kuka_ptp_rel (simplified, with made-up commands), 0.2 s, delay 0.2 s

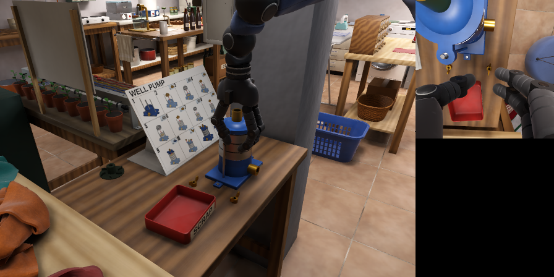R joints 18 128 -21 122 -70 30 -15, 426 -665 181, -1 0 -100, -64 77 1, 30, tips 0 -27 176, 15 26 178, -15 26 178. Torso joints 464. Base. Camera 682 -1 554, -23 -86 -46, -97 26 -1

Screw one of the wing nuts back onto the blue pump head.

PTP_REL {A1 -1.86, A2 -2.76, A3 -1.24, A4 1.43, A5 1.76, A6 -4.46, A7 1.99}
GRIP(30.1)
